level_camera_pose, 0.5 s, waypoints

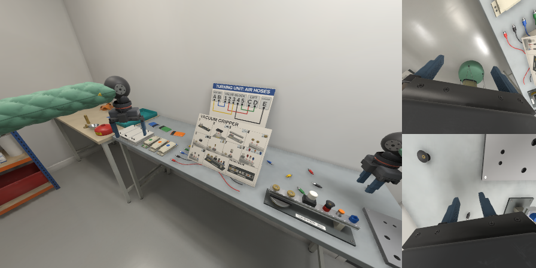R 700 473 387, -1 100 -1, -33 -1 -94, 44. L -329 312 548, 0 100 0, 99 0 16, 110. Base. Camera 571, 0 50 87, 100 0 0
R675618347499600499467499406044 L418578387500600500599500516110 B500500500

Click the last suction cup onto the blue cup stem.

R707631360500600500462500408044
